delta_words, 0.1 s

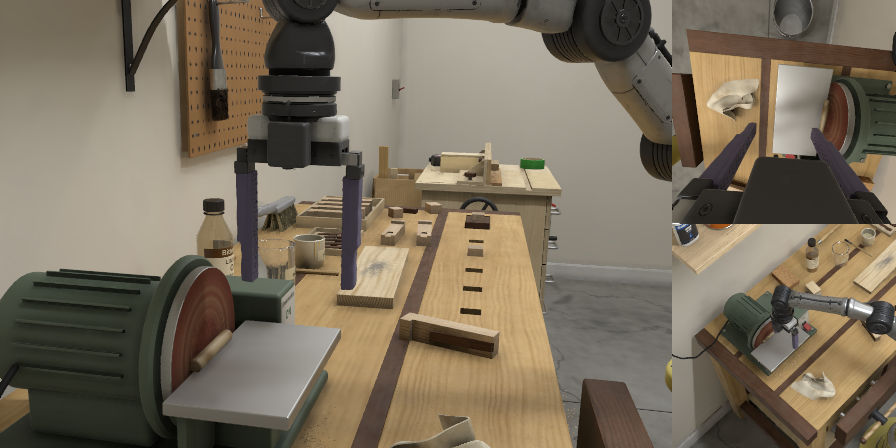R -31 172 593, 0 100 0, -98 0 21, 80. Camera 358, 0 21 98, 100 -1 0

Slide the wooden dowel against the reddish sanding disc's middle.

done
